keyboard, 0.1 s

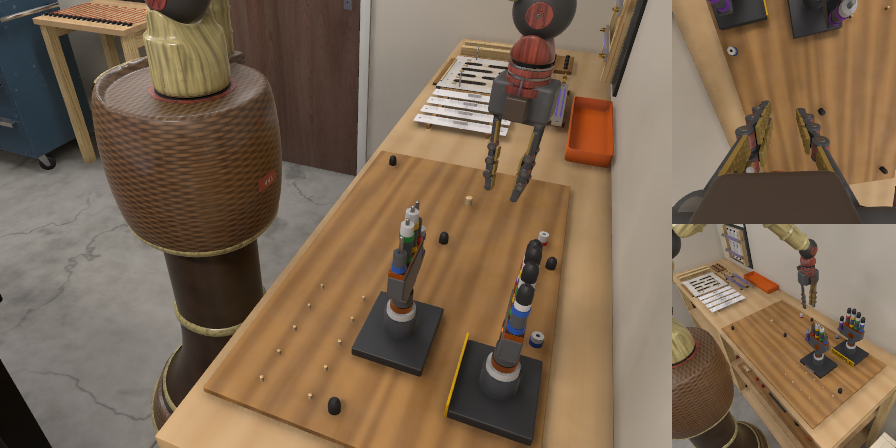R 284 454 751, -1 100 0, -85 -1 53, 34. Base. Camera 693, 0 58 81, 100 0 0

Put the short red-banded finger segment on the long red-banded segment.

> d16 f12 w13
